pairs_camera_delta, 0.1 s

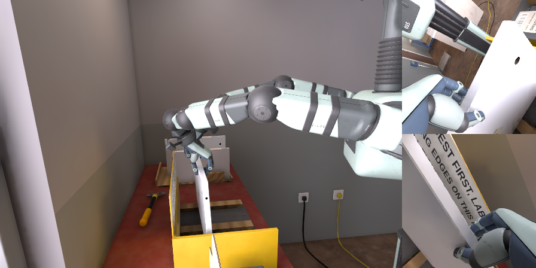R -21 97 949, 25 88 40, -95 31 -7, 12, tips 12 26 104, 15 51 104, 3 51 105, -11 49 102. L -2 129 785, -8 92 39, -100 -8 -1, 13, tips 14 -28 105, 18 -55 104, 3 -53 104, -10 -52 103. Base. Camera 576, -4 -97 -22

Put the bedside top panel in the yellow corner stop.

R: position x=+2 y=+6 z=+0 rotation rx=-0.1 ry=-0.1 rz=-0.8 grip=-12 thumb thumb_x=+7 thumb_y=+34 thumb_z=-17 index index_x=+1 index_y=-17 index_z=-7 middle middle_x=+0 middle_y=-9 middle_z=-4 ring ring_x=+1 ring_y=-5 ring_z=-2 | L: position x=+1 y=+2 z=+8 rotation rx=+0.0 ry=+0.2 rz=+0.1 grip=+1 thumb thumb_x=-1 thumb_y=-1 thumb_z=+0 index index_x=+0 index_y=-1 index_z=+0 middle middle_x=+0 middle_y=-1 middle_z=+0 ring ring_x=+0 ring_y=-1 ring_z=+0
